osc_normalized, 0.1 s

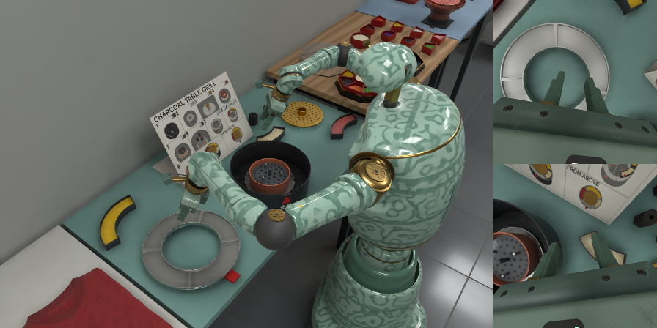R 545 -107 137, 37 21 -90, 50 -87 0, 55. L 574 411 140, 36 12 -92, 34 -94 1, 34. Base. Camera 18 1128 1130, 32 -67 -67, -90 -44 0

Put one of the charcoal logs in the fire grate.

[0.070, -0.110, -0.030, -0.008, -0.002, -0.057, 0.01, 0.000, 0.000, 0.000, 0.000, 0.000, 0.000, 0.38, 0.000, 0.000, 0.000]
